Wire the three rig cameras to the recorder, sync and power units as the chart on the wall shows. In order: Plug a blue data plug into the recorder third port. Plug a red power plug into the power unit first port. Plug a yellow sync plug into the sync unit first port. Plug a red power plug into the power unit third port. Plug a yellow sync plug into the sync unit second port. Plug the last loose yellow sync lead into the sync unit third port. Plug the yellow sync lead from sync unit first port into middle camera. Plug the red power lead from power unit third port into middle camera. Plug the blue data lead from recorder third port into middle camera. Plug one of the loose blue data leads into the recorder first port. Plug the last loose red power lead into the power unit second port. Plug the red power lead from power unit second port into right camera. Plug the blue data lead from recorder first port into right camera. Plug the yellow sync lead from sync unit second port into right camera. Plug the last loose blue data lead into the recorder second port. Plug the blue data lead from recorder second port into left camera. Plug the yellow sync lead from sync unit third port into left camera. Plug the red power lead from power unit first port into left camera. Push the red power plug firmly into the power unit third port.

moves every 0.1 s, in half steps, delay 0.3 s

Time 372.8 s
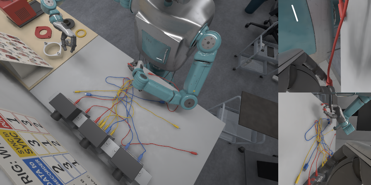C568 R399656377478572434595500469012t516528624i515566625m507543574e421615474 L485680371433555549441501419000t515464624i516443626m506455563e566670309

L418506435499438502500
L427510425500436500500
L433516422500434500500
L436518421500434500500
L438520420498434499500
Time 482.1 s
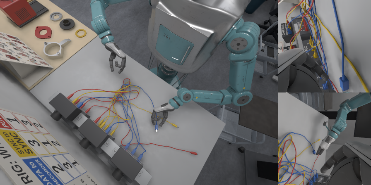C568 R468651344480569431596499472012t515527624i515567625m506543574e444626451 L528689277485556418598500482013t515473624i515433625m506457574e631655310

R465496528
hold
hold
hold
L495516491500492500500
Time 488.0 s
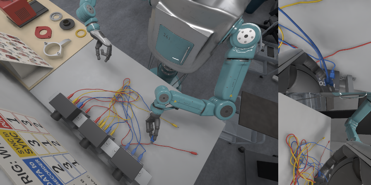C568 R451649358478572434595500469012t515527624i515567625m506543574e445605465 L518666257501519402540410483001t516464624i516442625m507455562e593642289

L480500468491510476500
L487500481496504489500
hold
hold
hold
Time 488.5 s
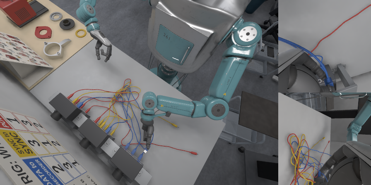C568 R451649358478572434595500469012t515527624i515567625m506543574e445605465 L511665247493506400502400494001t516464624i516442625m507455562e581635287

hold
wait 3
L494502493500502500500
L488502483500504500500
L483502479500506500500
L483502479
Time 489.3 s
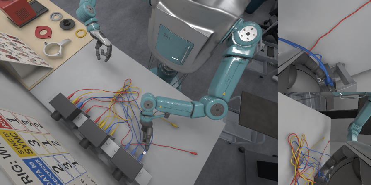C568 R451649358478572434595500469012t515527624i515567625m506543574e445605465 L510665246493505400500400495001t516464624i516442625m507455562e580635288

L486502482501504498500
L489502486
L493502492500502500500
hold
hold
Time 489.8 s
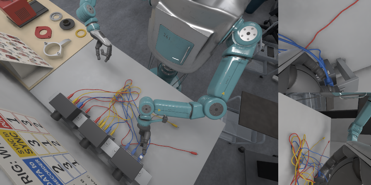C568 R451649358478572434595500469012t515527624i515567625m506543574e445605465 L506666241489506401500400494001t516464624i516442625m507455562e578634288

hold
L500500496503498499500
L497498492505494498500
L493498492t505464481i508537477
L493500492
L494500493499500497500
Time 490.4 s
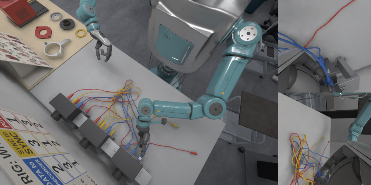C568 R451649358478572434595500469012t515527624i515567625m506543574e445605465 L505666240489506401500400494001t516464624i516442625m507455562e577633288

L494498493500500496500
L496500494
hold
hold
L494500493497502496500
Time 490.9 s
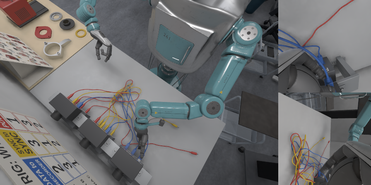C568 R451649358478572434595500469012t515527624i515567625m506543574e445605465 L504666238491508401498400492001t516465624i516442625m507455562e573632289

L492500489495502491500
L492498489
hold
hold
L494498488495500496500
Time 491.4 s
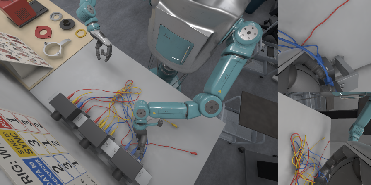C568 R451649358478572434595500469012t515527624i515567625m506543574e445605465 L503666238491507401494400494001t516465624i516442625m507455562e572632289

L492498485494500493500
L491498487496502494500
hold
R499500497
hold
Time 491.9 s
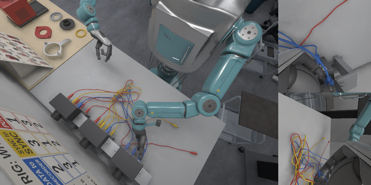C568 R451649358478572434595500469012t515527624i515567625m506543574e445605465 L503666237492505400490401496001t518465624i516442625m507455562e570631290

hold
L492498485496502500500
L491498482493502497500
L491498482
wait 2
L497498492499500506500
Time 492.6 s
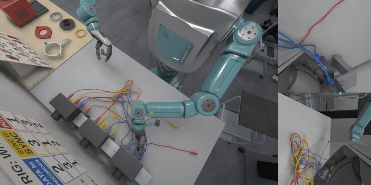C568 R451649358478572434595500469012t515527624i515567625m506543574e445605465 L502666236491503400487401498001t518465624i516442625m507455562e568631291

L499498497500500513500
L502498501501500516500
L503498504501500516500
hold
L501500503
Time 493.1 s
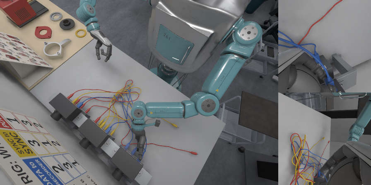C568 R451649358478572434595500469012t515527624i515567625m506543574e445605465 L502666236491502400491400498001t518465624i516442625m507455562e570632290

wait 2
Lt502480492i503520491
Lt500499500i500501500
L499500502t500501500i500499500
Lt500501500i500499500
Lt500501499i500499499
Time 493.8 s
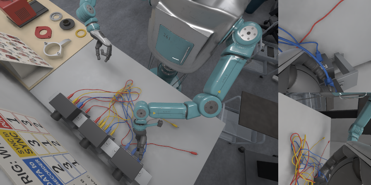C568 R451649358478572434595500469012t515527624i515567625m506543574e445605465 L503666236491502400498400498002t516465624i516441625m507455562e572632289

Lt500502499i500498499
Lt500507500i500494500m500501504
Li500494500
Lt500503501i500497501m500501508
Lm500500505
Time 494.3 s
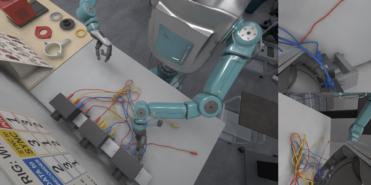C568 R451649358478572434595500469012t515527624i515567625m506543574e445605465 L502666237491502400498400498007t516468623i516438625m507455563e572632289

hold
Lm500500502
hold
Lm499500502
L496500505m499500502
L489498515m500500502
L482492525m500500502
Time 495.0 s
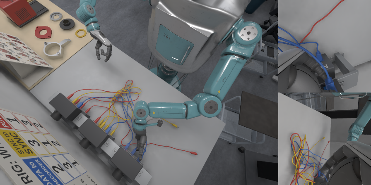C568 R451649358478572434595500469012t515527624i515567625m506543574e445605465 L502666237491502400498400498013t516473624i516433626m507457571e572633289

L479484530
L484468528499500502500
L492448523
L508434526498490513500
L528432533494476531500
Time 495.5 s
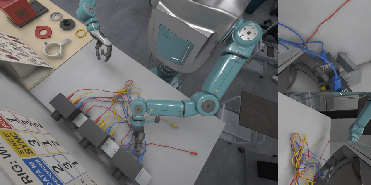C568 R451649358478572434595500469012t515527624i515567625m506543574e445605465 L499665241491502400498400498013t516473624i516433626m506457574e569632291

L546442537490466544500
L557462538489460550500
L564482537488456554500
L567498536488456554500
L567512536488456554500e533536509
